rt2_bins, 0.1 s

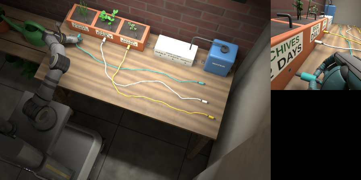R 612 58 878, 62 -1 -79, -2 -100 0, 3, tips 15 27 90, 15 48 92, 6 38 53. Base. Camera -225 -666 2570, 35 15 -93, 36 -93 -1

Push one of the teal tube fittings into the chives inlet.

0 131 128 128 128 123 127 255 128 128 128 128 128 128 128 128 128 128 128 128
